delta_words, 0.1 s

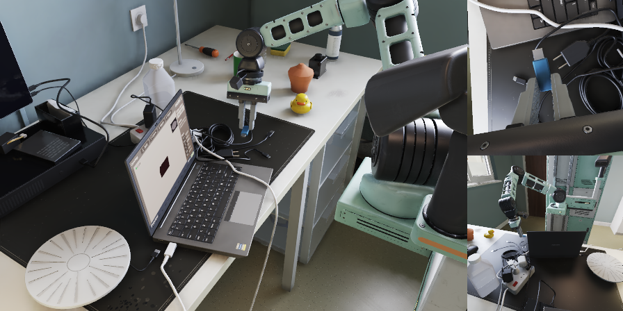R 32 628 985, -6 97 -24, -97 0 25, 17. Camera 735, 0 60 80, 100 1 0

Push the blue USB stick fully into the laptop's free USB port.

R right 1 down 35 away 1 cw 1 close 17
